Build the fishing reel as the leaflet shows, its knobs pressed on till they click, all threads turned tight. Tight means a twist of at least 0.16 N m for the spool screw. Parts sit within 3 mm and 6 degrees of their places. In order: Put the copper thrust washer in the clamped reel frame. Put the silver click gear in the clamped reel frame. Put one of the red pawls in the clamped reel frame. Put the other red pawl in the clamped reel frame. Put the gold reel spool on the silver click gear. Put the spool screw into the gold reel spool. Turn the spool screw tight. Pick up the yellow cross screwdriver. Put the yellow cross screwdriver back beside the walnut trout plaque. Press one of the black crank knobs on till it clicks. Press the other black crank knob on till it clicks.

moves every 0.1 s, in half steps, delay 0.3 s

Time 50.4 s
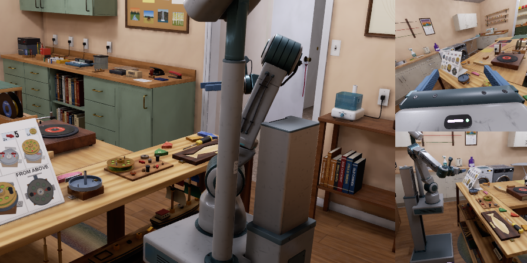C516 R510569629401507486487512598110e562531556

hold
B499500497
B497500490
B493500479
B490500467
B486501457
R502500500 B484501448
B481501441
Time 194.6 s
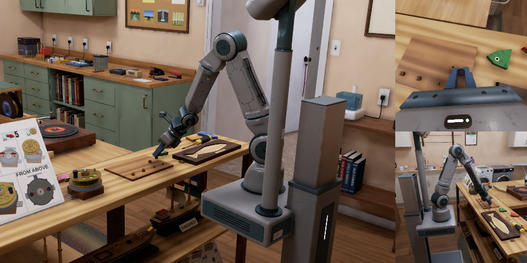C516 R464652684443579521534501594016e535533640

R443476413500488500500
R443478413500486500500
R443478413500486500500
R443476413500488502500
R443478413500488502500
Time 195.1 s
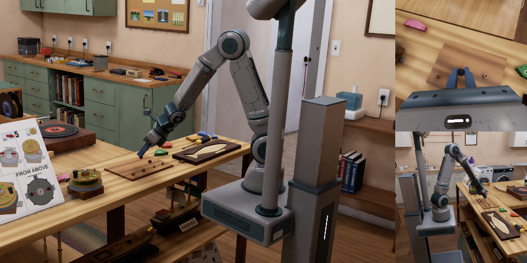C516 R448646662441580514524500597016e535531633

R443478413500486500500
R443478415498486500500
R443478415498488500500
R443478413500488500500
R445476413500488500500
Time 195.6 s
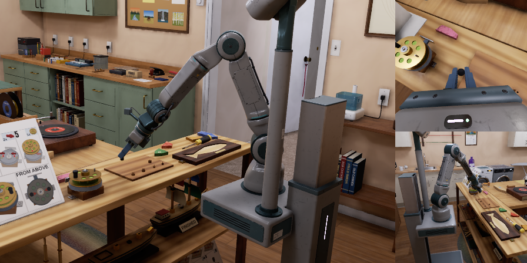C516 R433640639440579507512500599016e532533632

R449478419500488500500
R454482428500488502500
R466498449498492502500
R482512472
R493514491500498500500
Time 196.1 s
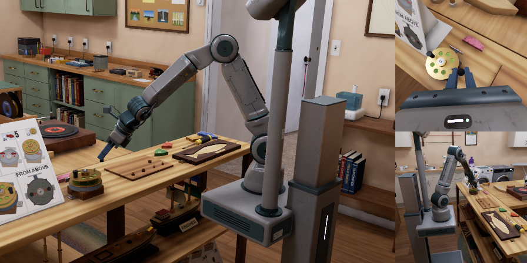C516 R419634617439579501502500600016e525536632

hold
hold
hold
R500506500
R500514500e495502486
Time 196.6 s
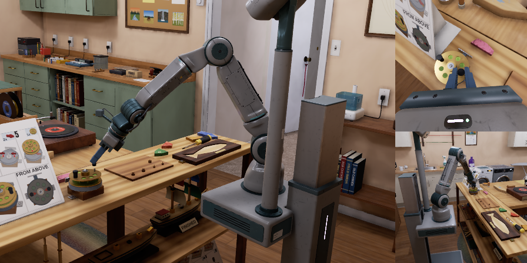C516 R416636614439579499499500600016e522538631

R500516500
R502512498
R502514500
R500516500
R500510500
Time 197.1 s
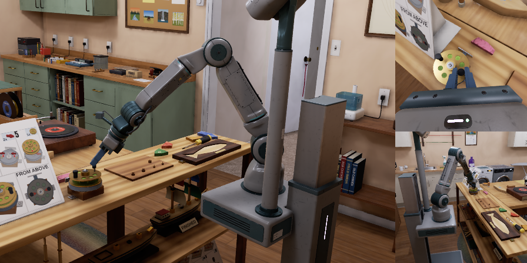C516 R416639614439579499500500600016e520539628

hold
hold
R500500500
R500502500
R500508500
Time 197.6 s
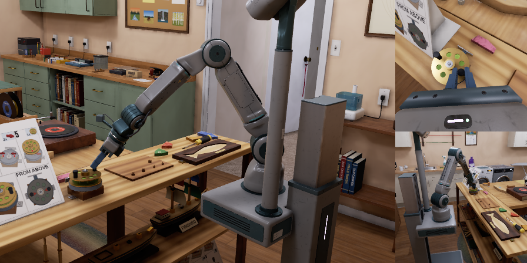C516 R417641614439579499500500600016e519539627

R500516500
R500522500
R500526500
R500528500
hold
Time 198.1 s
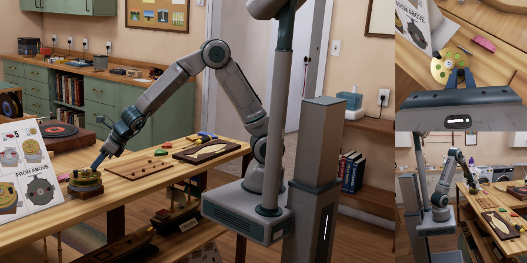C516 R417642614438578499500501600016e519540625

hold
hold
R500508500
R500494500
R500492500
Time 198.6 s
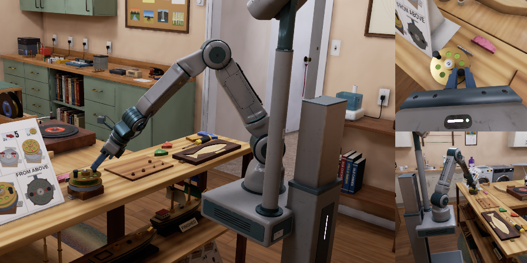C516 R417642614437578499500501600016e519540624

R500492500
hold
hold
hold
R500496500500500502511
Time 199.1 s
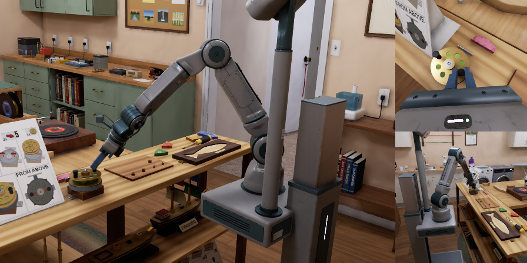C516 R417642614440580500500500600016e519540627

hold
hold
hold
hold
hold
R506480501
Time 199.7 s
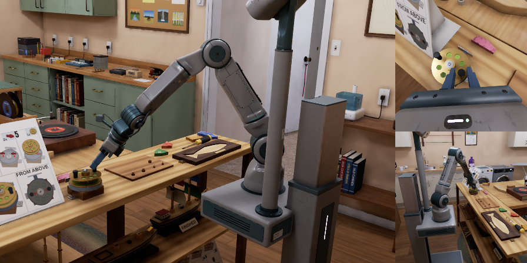C516 R416641614439579500500500600027e519539627

R512460501
R528450504
R542454505498500500533
R550456504
R550458504
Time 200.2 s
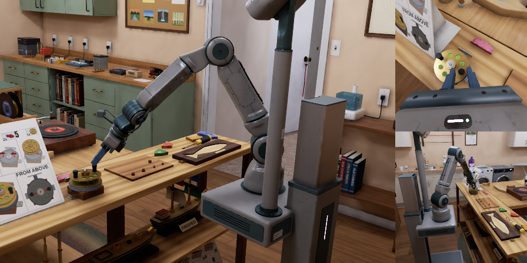C516 R419634614439579500500500600027e525536630

R542464504
R532472503
R518484502
hold
hold
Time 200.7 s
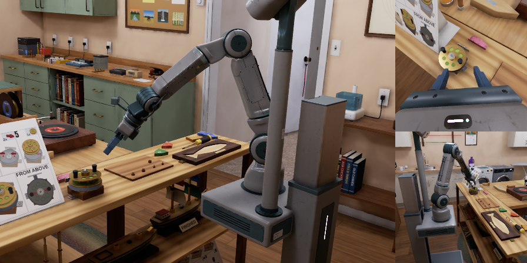C516 R431624615439579499500501600060e539530632

hold
hold
hold
hold
hold
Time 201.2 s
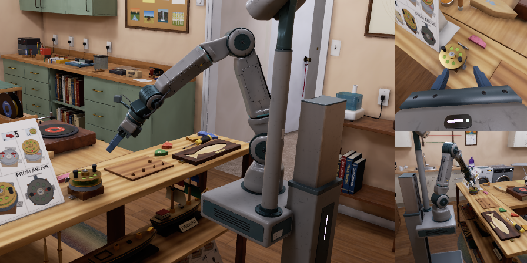C516 R431624615439579499500501600060e539530632

hold
hold
hold
hold
hold
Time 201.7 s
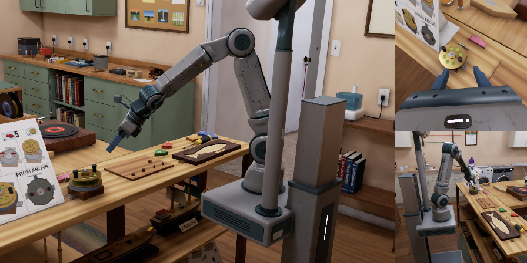C516 R431624615439579499500501600060e539530632

done
